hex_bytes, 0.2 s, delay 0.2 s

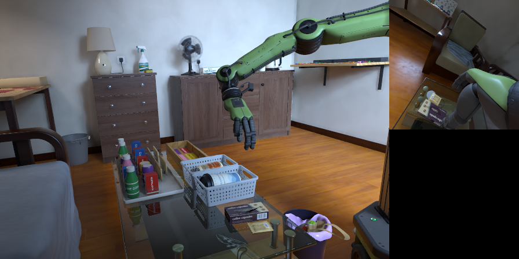R 145 239 787, 2 100 -2, 16 -2 -99, 73, tips 15 3 125, 24 90 126, 6 91 125, -10 41 66. Base. Camera 903, -1 24 97, 100 4 0

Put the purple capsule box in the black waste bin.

7F27FB9008008008003D2800800800800800800800800800800800800800800800
